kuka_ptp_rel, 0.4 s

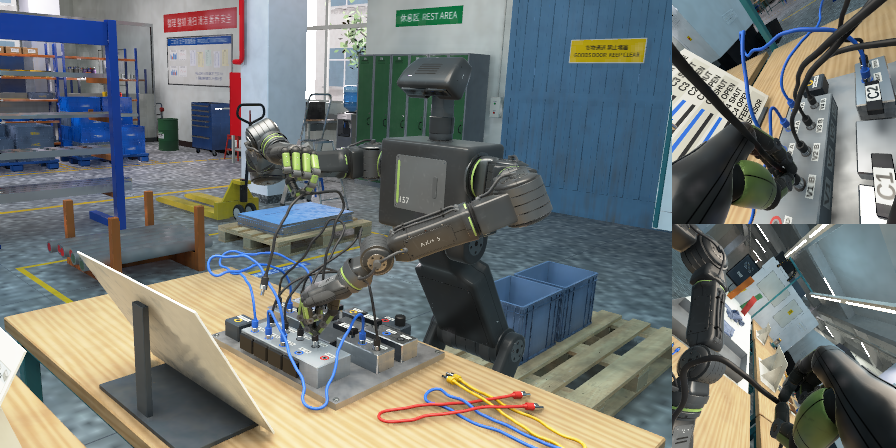R joints 87 24 -66 82 113 -43 -41, 551 75 392, 27 55 -79, 3 82 58, 0, tips 17 34 107, 20 49 108, 6 45 63, -10 43 56, -22 42 51. L joints 95 39 -117 93 106 -24 -10, 523 86 102, -2 -13 -99, -58 81 -9, 0, tips 15 -45 122, 24 -55 124, 6 -51 123, -11 -43 56, -22 -42 51. Torso joints 453. Base. Camera 1345 979 612, -68 -70 -23, -72 69 3

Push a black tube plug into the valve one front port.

R: PTP_REL {A1 -0.04, A2 -0.09, A3 0.04, A4 -0.21, A5 0.06, A6 -0.08, A7 -0.15}
L: PTP_REL {A1 -0.66, A2 -0.08, A3 0.06, A4 -0.34, A5 -0.13, A6 0.28, A7 -0.30}
L: SET_thumb({thumb_x 0.0, thumb_y 6.3, thumb_z 2.1})
L: SET_index({index_x 0.1, index_y -1.4, index_z 0.4})
L: SET_middle({middle_x 0.1, middle_y -1.9, middle_z 0.9})
L: SET_ring({ring_x 0.2, ring_y 0.3, ring_z 1.1})
